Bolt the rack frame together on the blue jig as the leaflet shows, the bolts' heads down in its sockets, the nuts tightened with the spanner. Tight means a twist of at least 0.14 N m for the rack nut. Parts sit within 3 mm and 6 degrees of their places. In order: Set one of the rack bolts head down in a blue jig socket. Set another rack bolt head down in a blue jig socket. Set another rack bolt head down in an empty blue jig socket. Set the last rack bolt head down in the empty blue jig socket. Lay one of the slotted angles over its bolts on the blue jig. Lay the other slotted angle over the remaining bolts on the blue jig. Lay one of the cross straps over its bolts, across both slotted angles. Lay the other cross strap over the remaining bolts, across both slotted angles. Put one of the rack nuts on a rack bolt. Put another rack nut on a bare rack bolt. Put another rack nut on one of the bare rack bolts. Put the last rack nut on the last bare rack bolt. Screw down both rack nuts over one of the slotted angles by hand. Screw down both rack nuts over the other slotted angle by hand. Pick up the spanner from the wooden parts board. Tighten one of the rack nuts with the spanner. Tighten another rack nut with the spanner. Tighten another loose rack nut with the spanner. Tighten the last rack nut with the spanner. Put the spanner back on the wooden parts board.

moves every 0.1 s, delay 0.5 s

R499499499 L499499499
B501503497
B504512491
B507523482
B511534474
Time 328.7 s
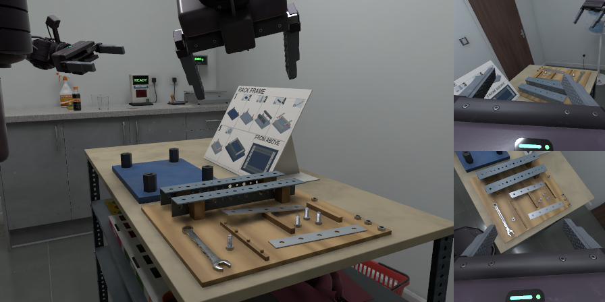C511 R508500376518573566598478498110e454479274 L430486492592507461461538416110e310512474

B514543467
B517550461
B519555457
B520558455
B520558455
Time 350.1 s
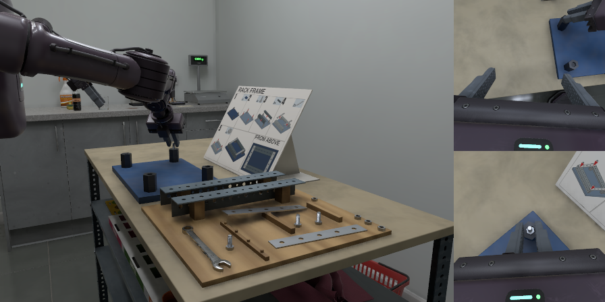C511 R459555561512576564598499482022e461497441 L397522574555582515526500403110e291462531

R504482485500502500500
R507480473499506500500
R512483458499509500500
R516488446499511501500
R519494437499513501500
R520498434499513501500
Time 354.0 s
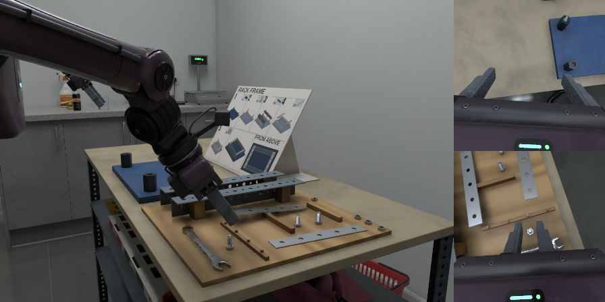C511 R504558403555582514525500403022e436479326 L397522574555582515526500403110e291462531

R500515499
R499514500
R499512499
R499508499
R499505500
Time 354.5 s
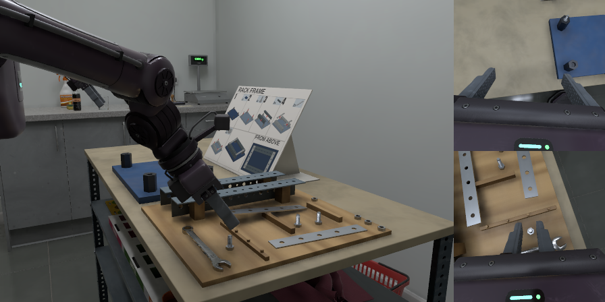C511 R504561403555582514525500403022e437480327 L397522574555582515526500403110e291462531

hold
hold
R499499500500501500497
hold
hold
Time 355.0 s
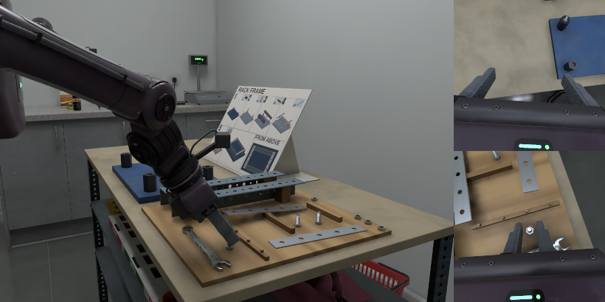C511 R504567403555582514525500403022e438481327 L397522574555582515526500403110e291462531

hold
R499499499500499500497
hold
R499500499500500500497
hold
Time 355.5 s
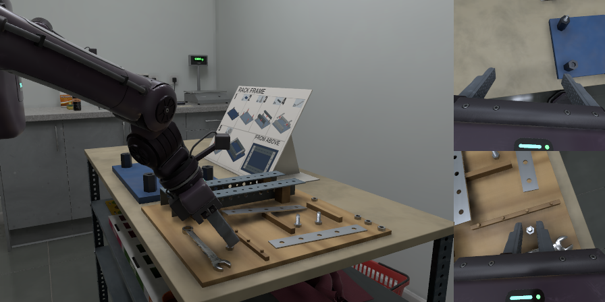C511 R504567403555582514524500403019e438481327 L397522574555582515526500403110e291462531

R500500500500500500497
R500499500
R499499500500500499497
hold
hold
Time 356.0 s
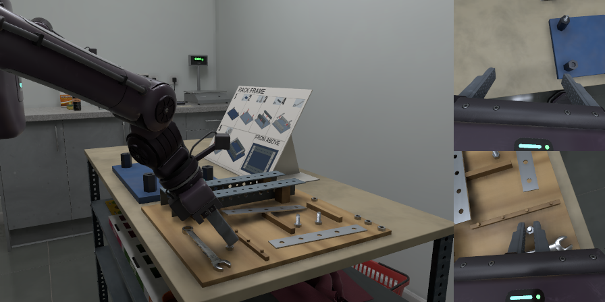C511 R504567403555582514525500403013e438481327 L397522574555582515526500403110e291462531

hold
R500495499500500500497
R501489501
R503478506500499500500
R506469512500497500507
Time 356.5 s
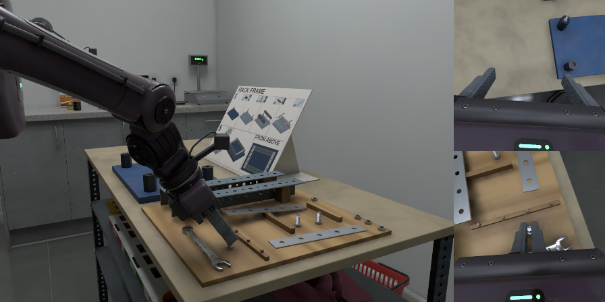C511 R504567403556582514525500403006e438481327 L397522574555582515526500403110e291462531

R508464522500494500500
R508465534500492500500
R504473545500490501500
R497482553500488500500
R487490557500487500500e537508531
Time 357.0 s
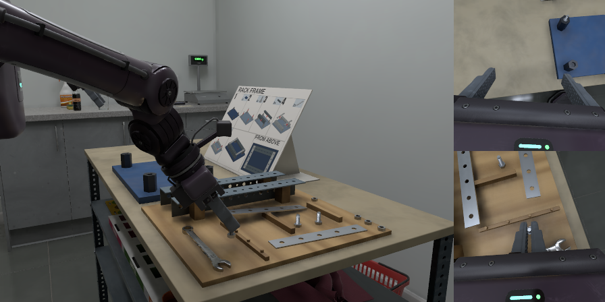C511 R506558406555582515527500404006e439481328 L397522574555582515526500403110e291462531

R478495558500486500500e534507536
R472498557500486499500e531507538
R467500556500486500500
R464499554501486500500
R461499551501486500500
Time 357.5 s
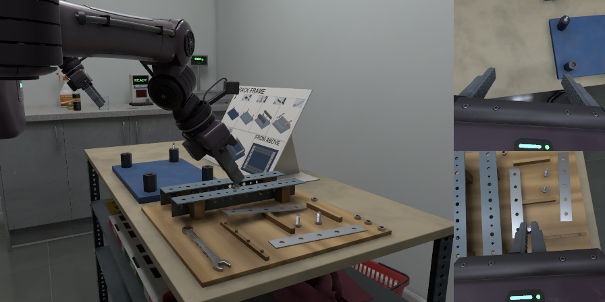C511 R506546432550582526546500411006e457486340 L398522574555582515526500403110e291462531

R457500548500485500500e519500546
R454500546500485500500e517494547
R451499542501485500500e513491544
R449499539501484501500e509487544
R448499538500483500500e506491546 Le501501502
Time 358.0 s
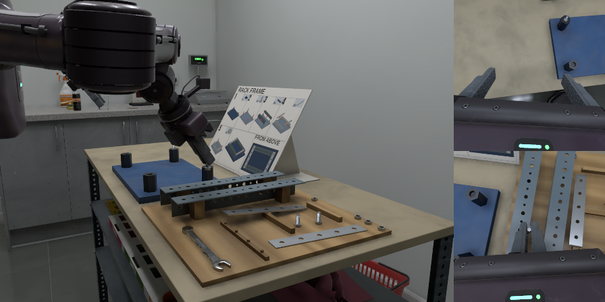C511 R488545463542582539569500427006e472490363 L397522574555582515526500404110e291462531

R449499538500482500500
R452499541500482500500
R457500545500483500500
R461498549501483501500
R463499551501483501500
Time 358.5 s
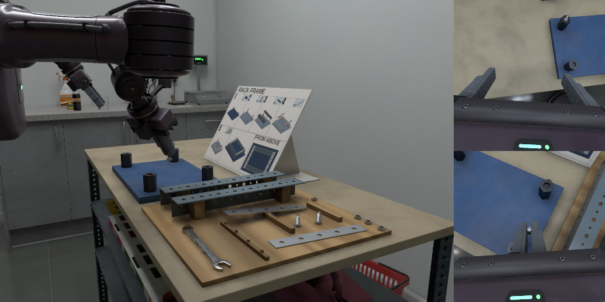C511 R462545488528582550587499451006e479485389 L397522574555582515526500404110e291463531

R465500552501483500500
R467503550501484500500
R472507543501486500500
R477511535501489500500
R485512523501493500500
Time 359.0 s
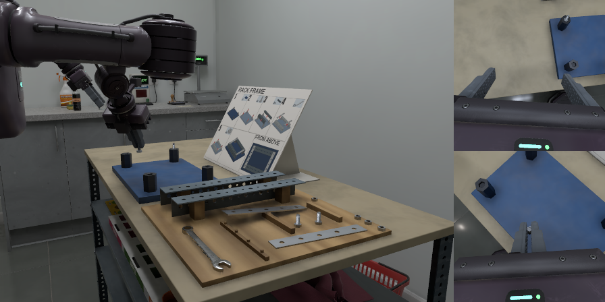C511 R438546515510582556599500483006e476487416 L397522574555582515526500404110e291462531

R492510512501496500500
R497505504
R500501500500499500500
hold
hold
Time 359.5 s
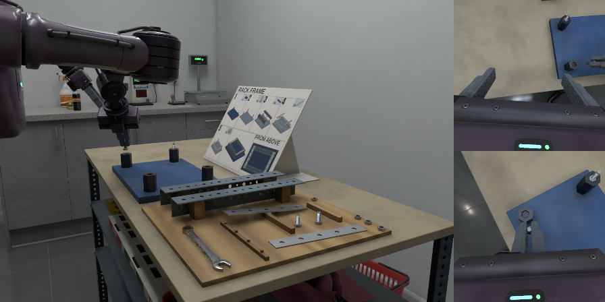C511 R424550537497582557600500506006e467489435 L397522574555582515526500404110e291462531

hold
hold
R500499498
R500499497
hold
hold
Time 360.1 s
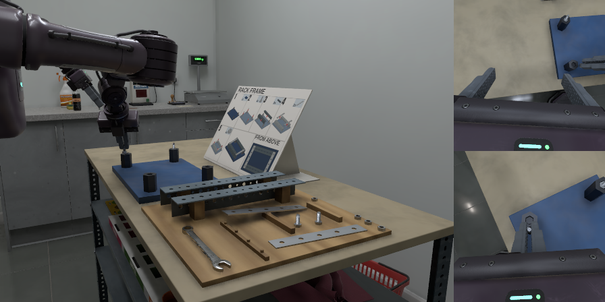C511 R423552539495582557600500509006e466490436 L397522574555582515526500403110e291462531

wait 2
R499499500
R499499502
R499499504
R499500504
R499500504
R499500504
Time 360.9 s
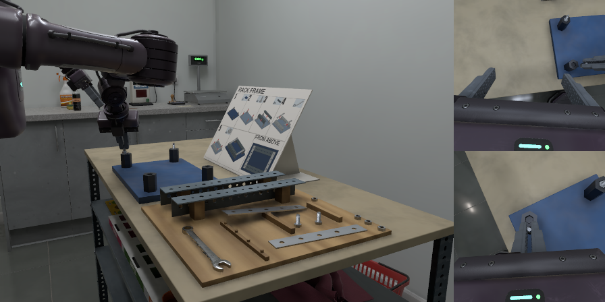C511 R423552539495582557600500509006e466490436 L397522574555582515526500403110e291462531

R499500504
R499500504
R499500503
R499501502
R499503501
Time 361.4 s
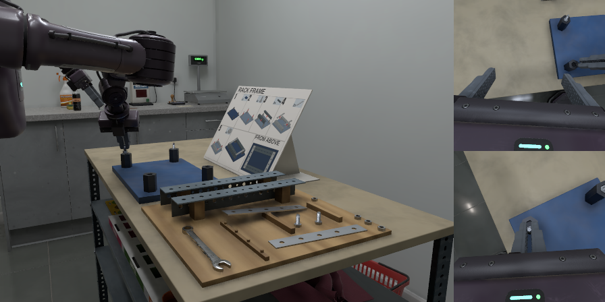C511 R423552542495582557600500509006e465490438 L397522574555582515526500404110e291462531

R499504499
R500503498
R500502498
R500502498
hold
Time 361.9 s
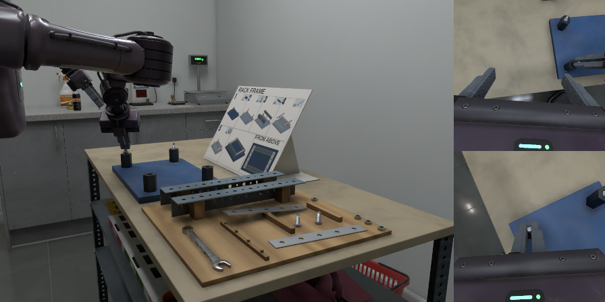C511 R423554544495582557600500509006e464490440 L397522574555582515526500403110e291462531

hold
R500499498500500500516
hold
hold
hold
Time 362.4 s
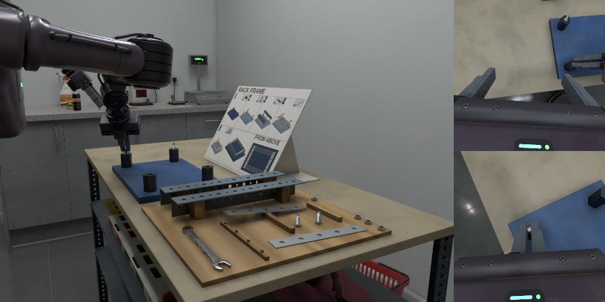C511 R423555544495582557600500509006e464491439 L397522574555582515526500403110e291462531

R499499499
R499499499
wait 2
R500498499
R500494498
R502490496500501500500
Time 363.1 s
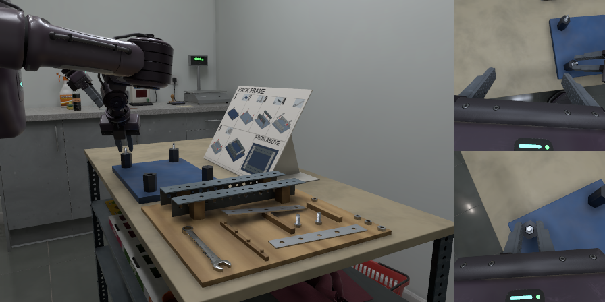C511 R423555544495582557600500509022e464491439 L397522574555582515526500403110e291462531

R509484489500503500500
R518480482500506500500
R529482471500509500500
R538487462501512500500
R544493456501514500500
R547498453500514500500
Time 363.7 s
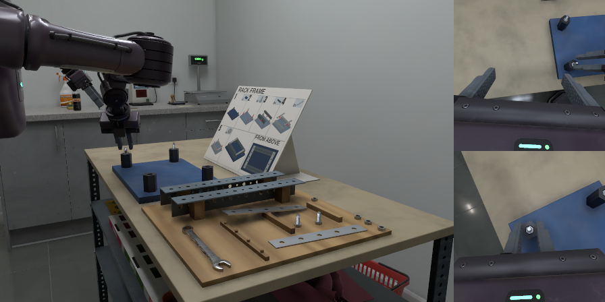C511 R424552543496582557600500508022e465489438 L397522574555582515526500403110e291462531

R547500452500514500500
R547500453500515500500e512498451
R547500452500515500500e507497451
R548500452500515500500e504496450
R548500452500515500500
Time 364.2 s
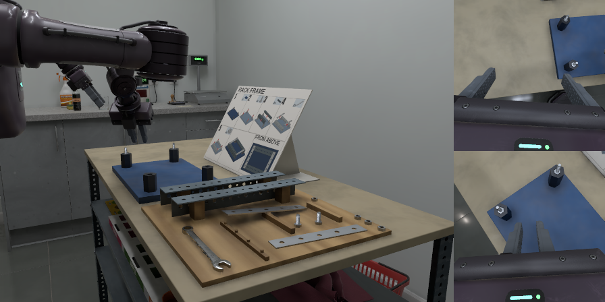C511 R443545524508581557599500486022e476487416 L397522574555582515526500403110e291462531

R547499452500515500500
R547500452500514500500
R547500452500514499500
R547499451500515499500
R547499452500515500500
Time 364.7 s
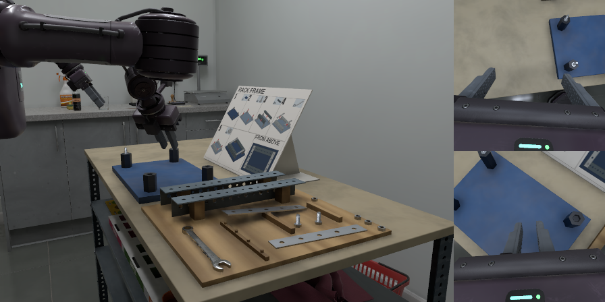C511 R470545497524581553591500459022e479486387 L397522574555582515526500403110e291462531

R548500452500515500500
R547500451500515499500e485496470
R547499451501515499500e484496474
R547500452501515499500e486497479
R545505453500514500500
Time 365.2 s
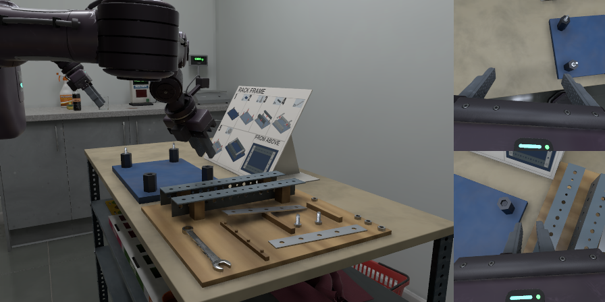C511 R496545470538581545576500435022e472486363 L397522574555582515526500403110e291462531

R542510455500513500500
R535517462500511499500
R527523471500509499500
R517522481500506499500
R508516490500503500500
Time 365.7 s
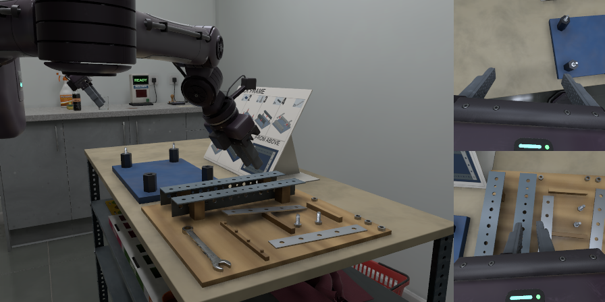C511 R523546443550580533554500416022e464484349 L397522574555582515526500403110e291462531

R502508495
hold
R499499500
hold
hold
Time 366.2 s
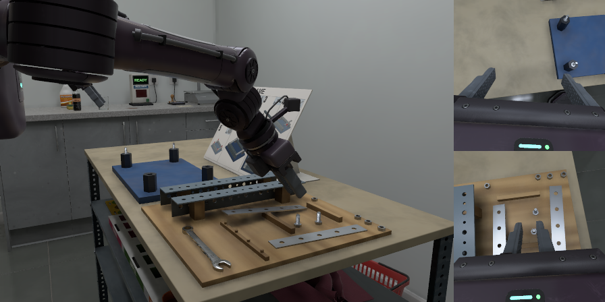C511 R538556427555580524540500408022e462487346 L397522574555582515526500403110e291462531

hold
R499499500
R499499501
hold
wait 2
R499503499
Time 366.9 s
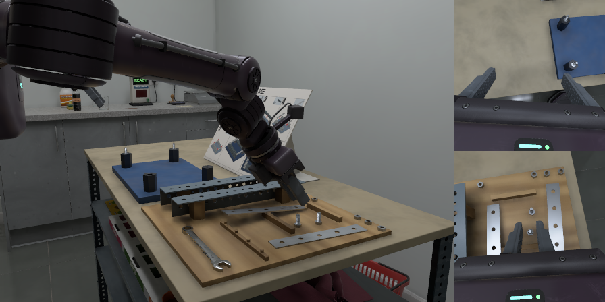C511 R539557426555580524539500408022e462487346 L397522574555582515526500403110e291462531

R499507499
R499512499
R499515499
R499515499
R499513499500500499500
R499508500
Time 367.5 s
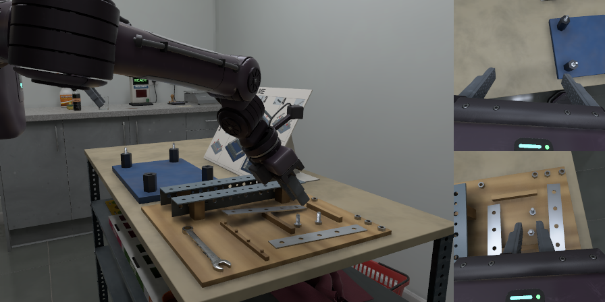C511 R539559427555580524539500408022e462488347 L397522574555582515526500403110e291462531

R499504500
hold
hold
R499499500500500500497
hold
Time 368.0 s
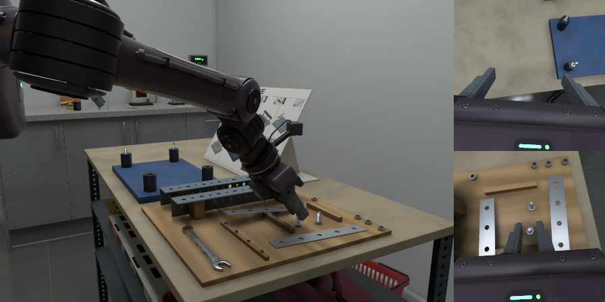C511 R539566426555580523539500408022e462490347 L397522574555582515526500403110e291462531

hold
hold
R499500499500500500497
hold
R499499499500500500497
hold
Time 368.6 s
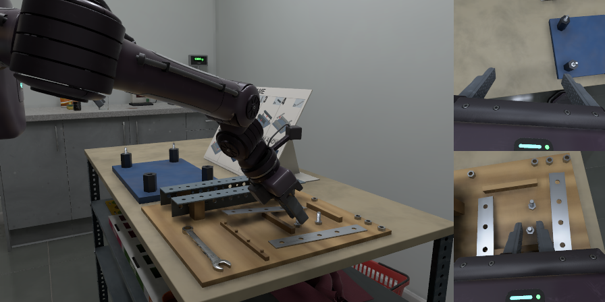C511 R538567427555580523539500408019e462490347 L397522574555582515526500403110e291462531

R500499500500500500497
hold
R499499500500500500497
R499499499
hold
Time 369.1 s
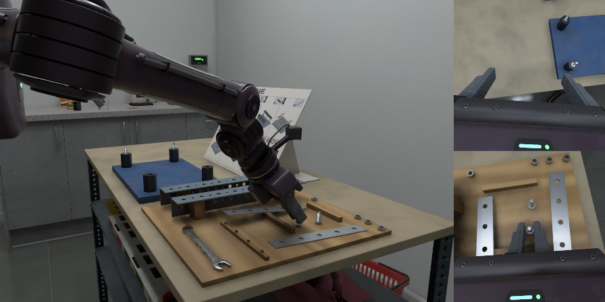C511 R538567426555580523539500408013e462490347 L397522574555582515526500403110e291462531

hold
R499500499500500500497
hold
hold
R499499500500500500507
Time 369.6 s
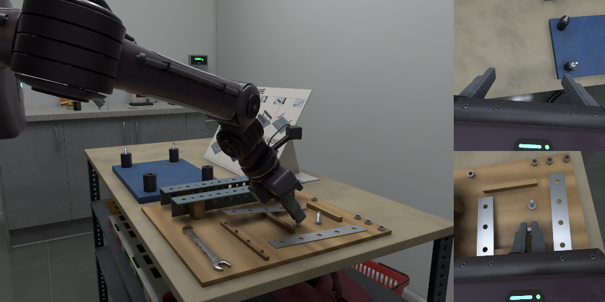C511 R539567427555580523539500408007e462490348 L397522574555582515526500403110e291462531

hold
R499497500
R499492499
R498483501
R496472505501499500500
R490465512500496500500
R482462522500494500500e505487505
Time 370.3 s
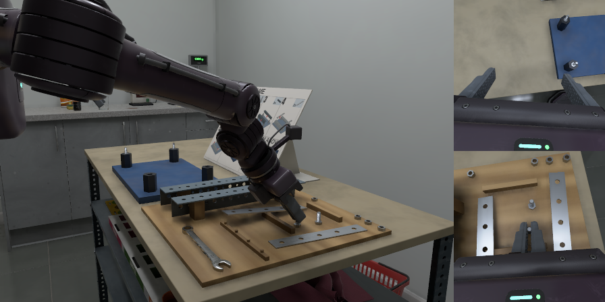C511 R538567427555580523539500408006e463490348 L397522574555582515526500403110e291462531

R473467533500491500500e508490509
R466478543500488500500e511495515
R461488550500486500500e514500520
R459495553500486500500e516502527
R458499553500485500500
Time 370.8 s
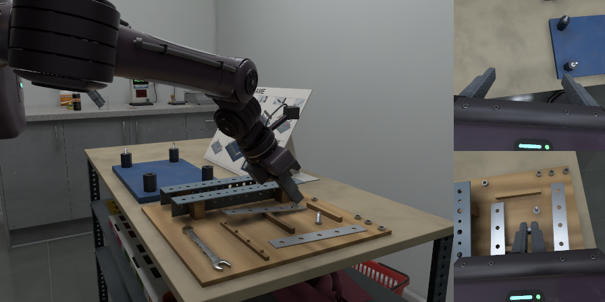C511 R535554431554580526543500410006e463485347 L397522574555582515526500403110e291462531

R457499553500485500500
R457500553500485500500
R457501552500485500500
R461505548500486500500e512503538
R466510541501488500500e508503533
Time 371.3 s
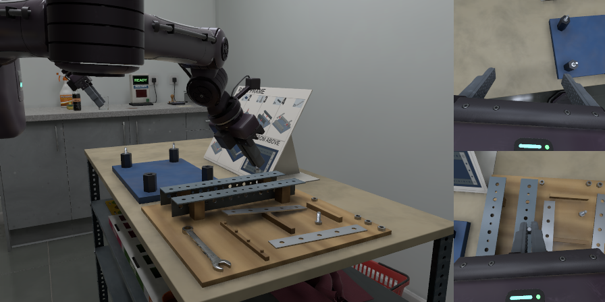C511 R516545457547580538563500423006e470485359 L397522574555582515526500404110e291462531

R474512530501491500500e504506526
R484512518500495500500e503507517
R492509508500497501500e500507510
Re500504502
R499500499501500500500
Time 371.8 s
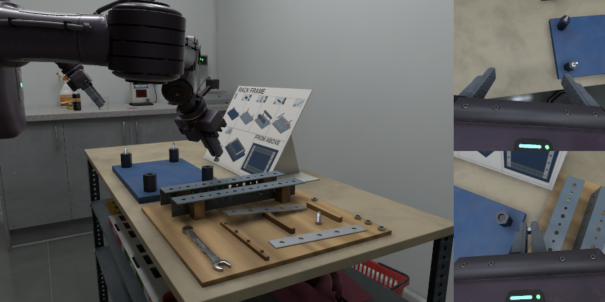C511 R494547486534580549582499443006e478487379 L397522574555582515526500404110e291462531

hold
hold
hold
R500499498
R500499497
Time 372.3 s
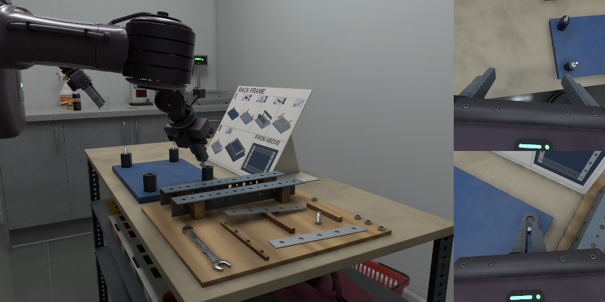C511 R487552494530580552586500449006e478490384 L397522574555582515526500403110e291462531

hold
hold
hold
R500500499
R501500501
R502500502
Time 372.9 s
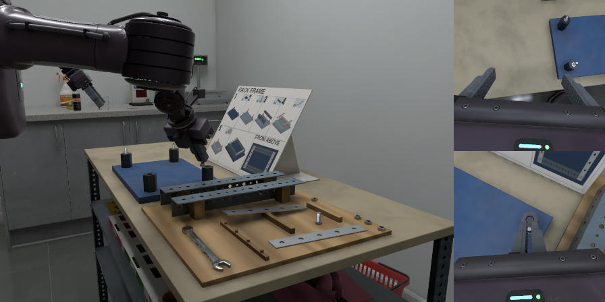C511 R487552494530580552586500449006e478490383 L397522574555582515526500403110e291462531

R502500503
R502500503
R502500503
R502500503
R502499504
R502499504
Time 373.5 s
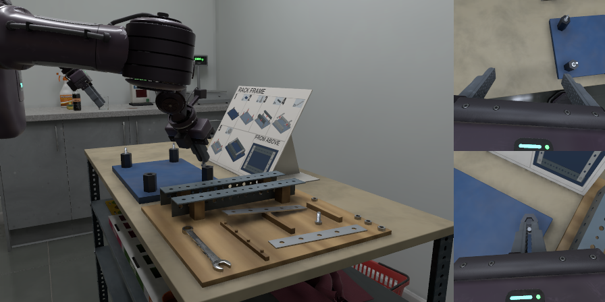C511 R488552495530580552586500449006e478490385 L397522574555582515526500403110e291462531

R502500503
R502502502
R501503500
R500504499
R499504499
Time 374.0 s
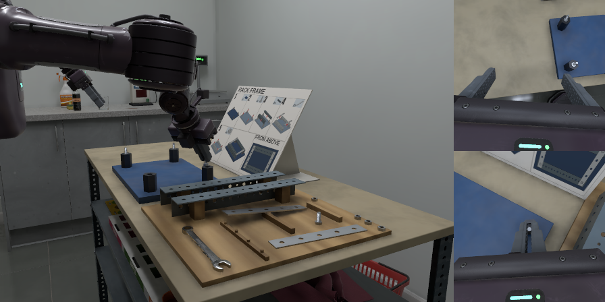C511 R490553498530580552586500449006e479490387 L397522574555582515526500403110e291462531

R499503499
hold
hold
R500499498500500500516
hold
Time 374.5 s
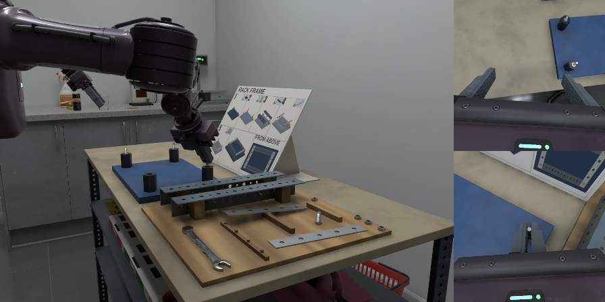C511 R490555499530580552586500449006e479491388 L397522574555582515526500403110e291462531

hold
hold
hold
hold
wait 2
R500495498
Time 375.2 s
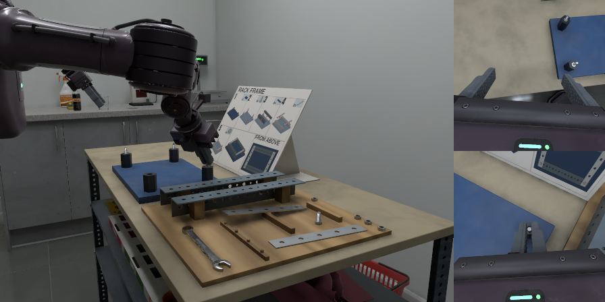C511 R491555498530580552586500449022e479491388 L397522574555582515526500403110e291462531

R502489496
R508483489500503500500
R516481479499505500500
R527482468500508500500
R537487458500511500500
R542493451499513501500
R544497449499513501500
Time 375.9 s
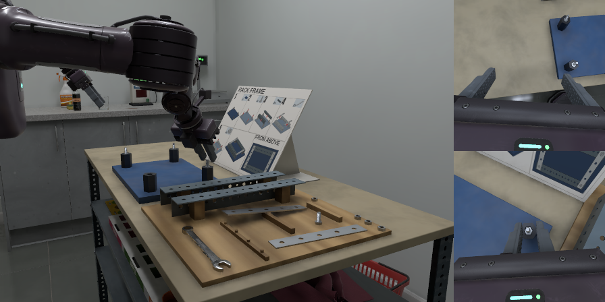C511 R492551496531580551585500448022e479489386 L397522574555582515526500403110e291462531

R544500449499513500500e491494470
R544500449500514500500
R545499448500514500500
R544501448499514501500
R543505450499513501500
